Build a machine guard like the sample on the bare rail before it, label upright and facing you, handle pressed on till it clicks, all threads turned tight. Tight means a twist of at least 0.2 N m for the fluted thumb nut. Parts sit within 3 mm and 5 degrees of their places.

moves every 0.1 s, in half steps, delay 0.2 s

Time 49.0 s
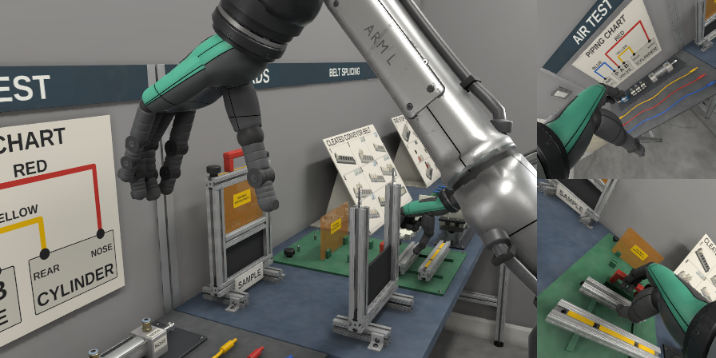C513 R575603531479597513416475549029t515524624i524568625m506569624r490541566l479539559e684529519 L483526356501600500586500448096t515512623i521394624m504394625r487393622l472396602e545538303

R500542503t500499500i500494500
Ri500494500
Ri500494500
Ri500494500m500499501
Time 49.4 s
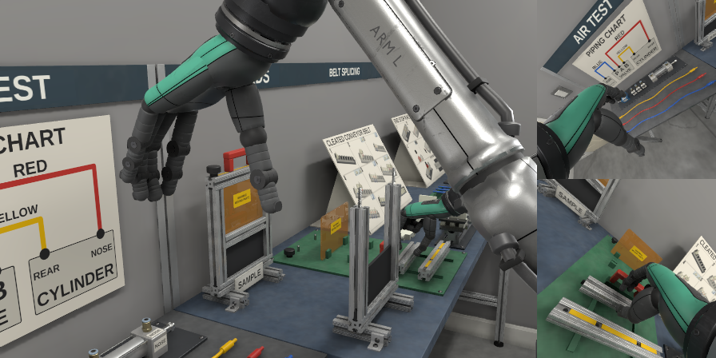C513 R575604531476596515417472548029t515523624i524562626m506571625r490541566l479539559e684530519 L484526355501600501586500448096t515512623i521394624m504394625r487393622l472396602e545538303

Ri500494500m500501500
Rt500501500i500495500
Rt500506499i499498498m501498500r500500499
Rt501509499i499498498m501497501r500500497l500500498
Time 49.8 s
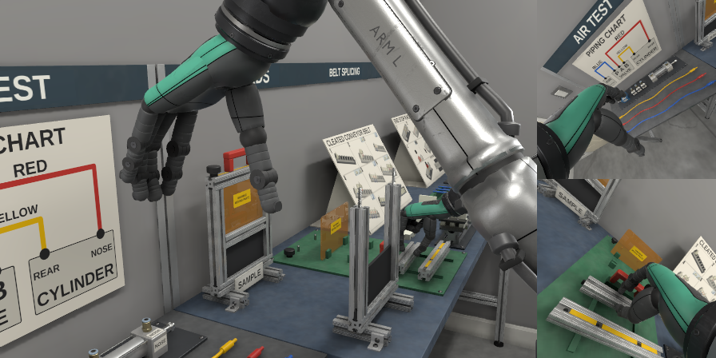C513 R575604531476596515417471548025t515523624i524554626m506572624r490541566l479539559e684530519 L484526355501600501586500448096t515512623i521394624m504394625r487393622l472396602e545538303

hold
R500528503m500497501r500500497l500500497
R499512502t500504499i499498500m500496501r500500497
R497486503t500501499l500501498
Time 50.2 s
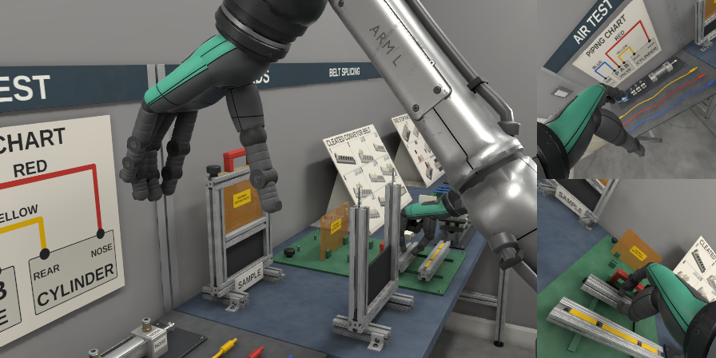C513 R575604531476596515417471548017t516530624i523552624m506572623r490541564l479539558e684530519 L484526355501600501586500448096t515512623i521394624m504394625r487393622l472396602e545538303

R499454502t500502499i500498499m500495500r500501498l500501498
R500416500497500495500t500503499i500497499m500495499r500501498e524492486
R503416497t500505499r500501498l501501498e521494486
R503452497t499498502i501501502m500500502r500499506l501499505e512498492
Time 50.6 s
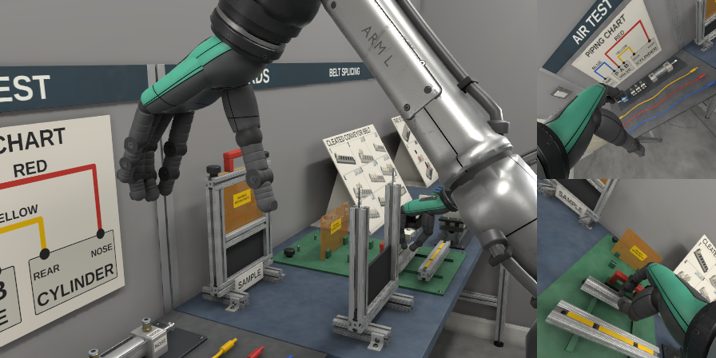C513 R575601531479597512416476549011t516533623i523550624m506568624r490541561l478540555e685529518 L483526357501600500586499449096t515512623i521394624m504394625r487393622l472396602e545538303

Rt499498502i501502502m500499502
Rt499499502m500498501
Rt500503501m500495500
Rt500505500m500495500
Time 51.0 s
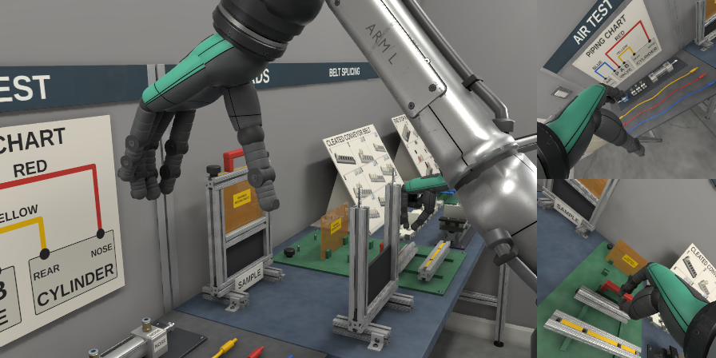C513 R575590531481597512416477549010t515533624i524550625m506566625r490540565l479539558e688528516 L483526356501600500586499449096t515512623i521394624m504394625r487393622l472396602e545538303

Rt500505500m500495500
Rt500499500i500505500
R492502491498500496500t500492500i501514500m500504500
R481506482495500491500t500486500i501518500m500511500
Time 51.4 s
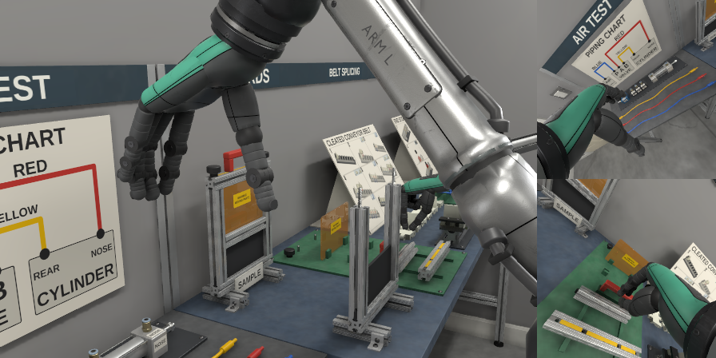C513 R575590531481597512416477549002t515538624i524550625m506560625r490540566l479539559e688528516 L483526356501600500586499448096t515512623i521394624m504394625r487393622l472396602e545538303

R470510471490500484500t500485500i500519500m500514500
R462514464488500480500
R460522460488500480500
R462532462488500480500
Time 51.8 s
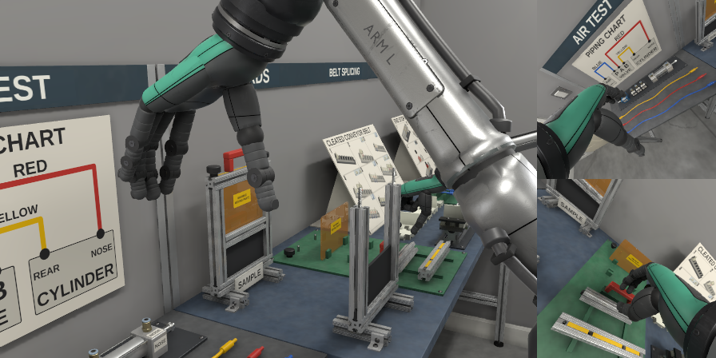C513 R572591528486599508415484550028t515525624i525568625m506569625r490540566l479539559e683529520 L483526356501600500586499448096t515512623i521394624m504394625r487393622l472396602e545538303

R473538473491500485500
R484538485
R497528495498500499500
hold
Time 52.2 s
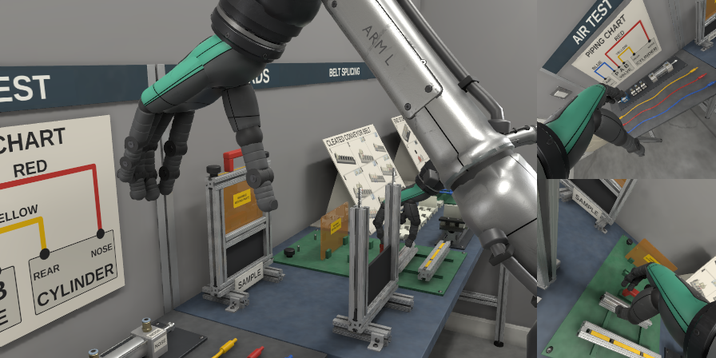C513 R565597520499600500414499550039t515520624i524574625m506573625r490540566l479539559e669531526 L483526356501600500586499448096t515512623i521394624m504394625r487393622l472396602e545538303

hold
hold
hold
R499514502
